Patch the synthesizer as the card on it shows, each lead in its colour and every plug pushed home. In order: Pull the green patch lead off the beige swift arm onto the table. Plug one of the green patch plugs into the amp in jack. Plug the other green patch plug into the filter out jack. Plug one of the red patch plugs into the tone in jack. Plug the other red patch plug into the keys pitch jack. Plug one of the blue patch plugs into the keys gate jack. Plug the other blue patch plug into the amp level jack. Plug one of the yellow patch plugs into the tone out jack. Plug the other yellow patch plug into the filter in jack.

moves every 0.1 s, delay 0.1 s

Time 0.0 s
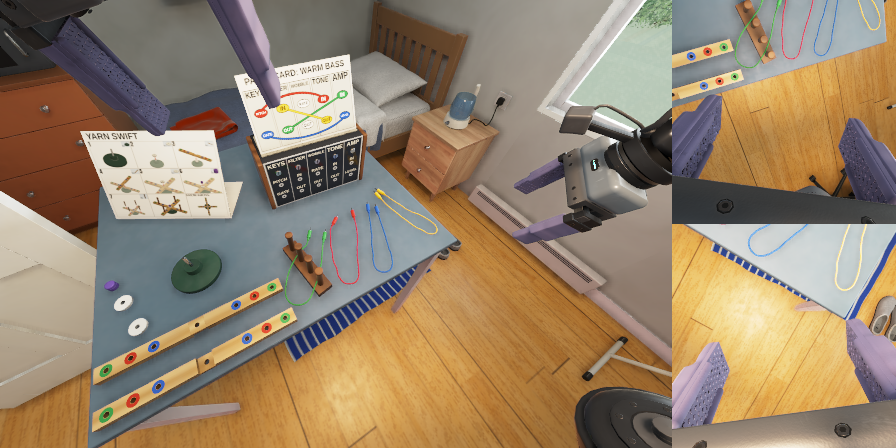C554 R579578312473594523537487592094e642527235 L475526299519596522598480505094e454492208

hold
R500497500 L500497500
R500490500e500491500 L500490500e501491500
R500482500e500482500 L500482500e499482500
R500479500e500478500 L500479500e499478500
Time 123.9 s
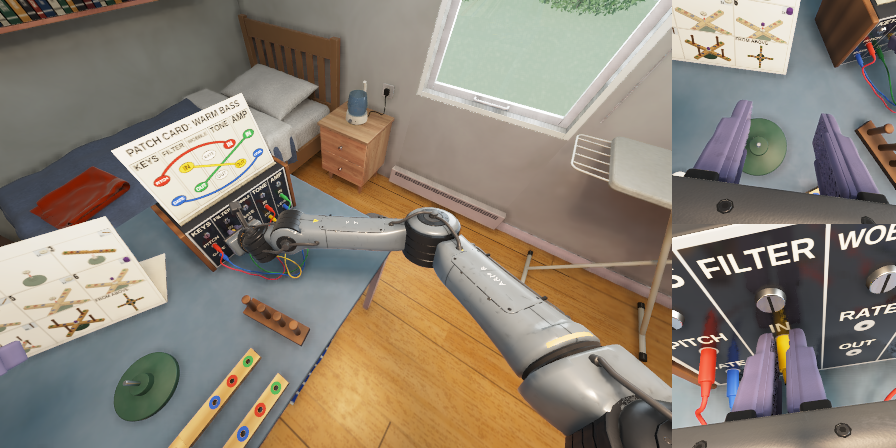C554 R424648346437556553565500576011e545599310 L391587256476577560593500538050e381554151

R501500500
R501499498
R504495496
R511489495501500501540
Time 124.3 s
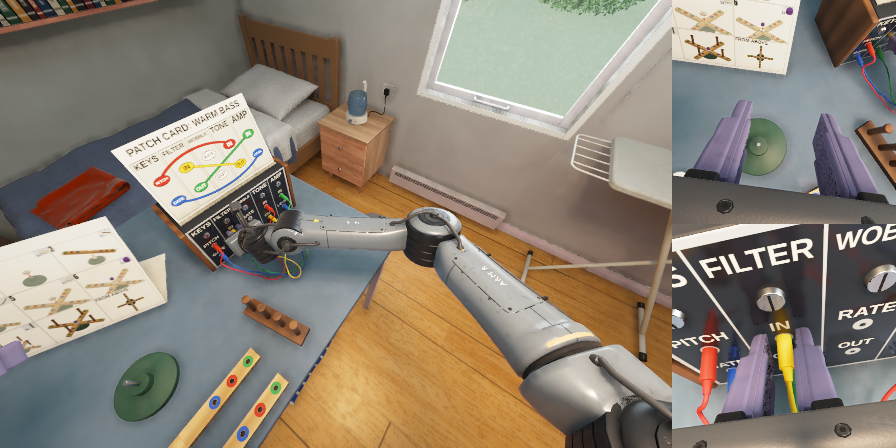C554 R424647346437556554565500576020e546599310 L391587256476577560593500538050e381554151

R520484494501500501540
R530481496501500502540e533492509
R537480501502499503540e542490509
R542482504503499503540
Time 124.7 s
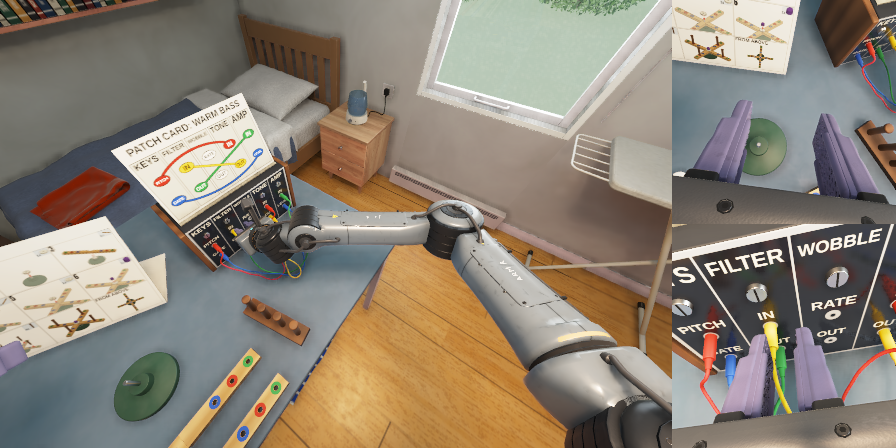C554 R435640344435553555565501576028e556597313 L391587256476577560593500538050e381554151

R543483504503500503540
R541483504502500503530
R536484504502500503500
R528488503502500502500
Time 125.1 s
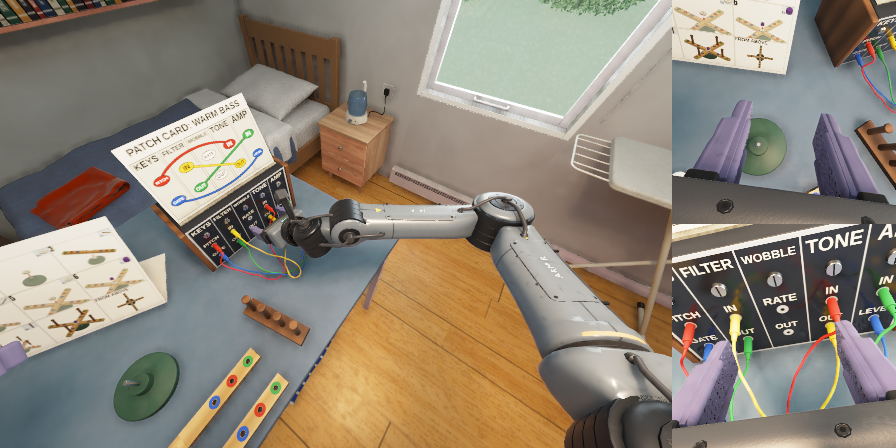C554 R454632346433548556565500576080e577593314 L391587256476577560593499538050e381554151

R518493502
R509496501501500501500
R503498501
hold
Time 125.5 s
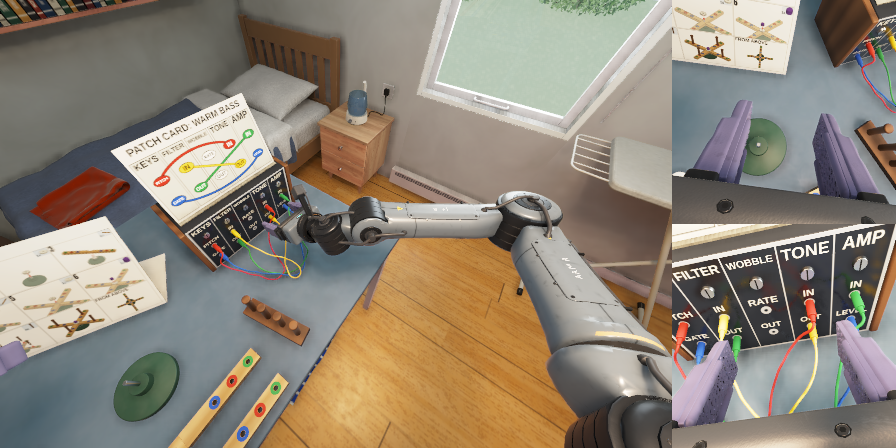C554 R461629346432546557565500576080e587591313 L391587256476577560593499538050e381554151

hold
hold
hold
hold
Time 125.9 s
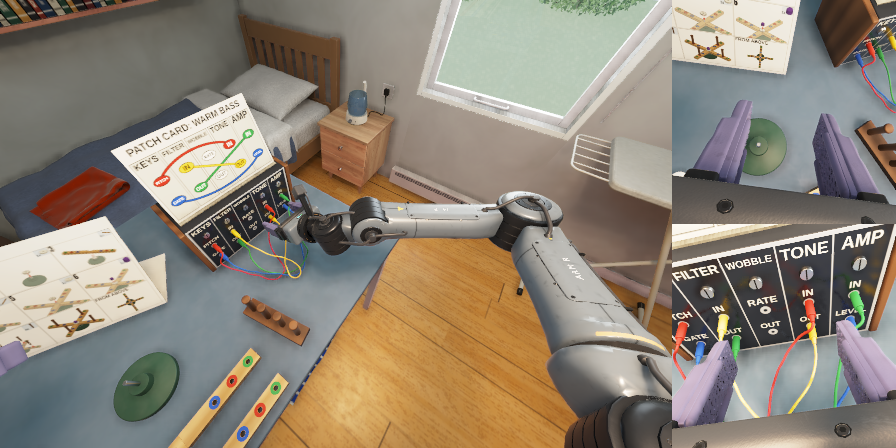C554 R461629346432546557565500576080e587591313 L391587256476577560593500538050e381554151

hold
hold
hold
hold
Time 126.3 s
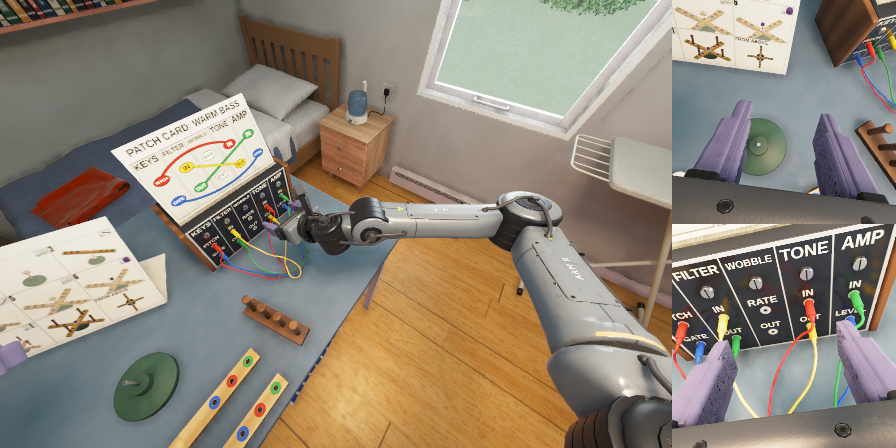C554 R461629347432546557565500576080e587591313 L391587256476577560593500538050e381554151

done
